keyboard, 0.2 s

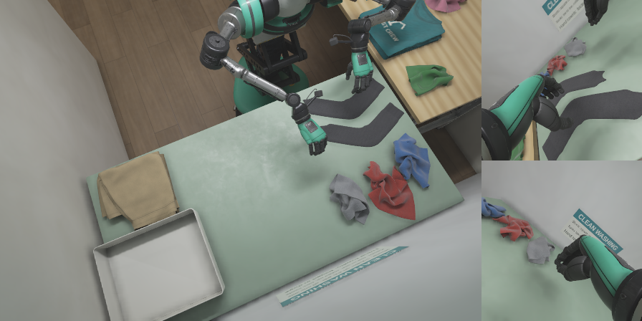R 282 1052 361, 26 88 -39, 49 -47 -73, 0, tips 14 44 122, 23 52 126, 3 50 125, -12 51 122, -28 53 110. L 436 1052 643, 4 99 -15, -24 15 96, 58, tips 15 -10 124, 21 -83 125, 4 -84 125, -12 -84 121, -28 -85 110. Base. Camera 1206, -2 96 29, 100 2 0

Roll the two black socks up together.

R> thumb 0 2 0 L> d33 f2 s3 i1 e6 x7 index 0 -1 0 middle 0 -2 0 ring 0 -1 0 little -1 -3 -1
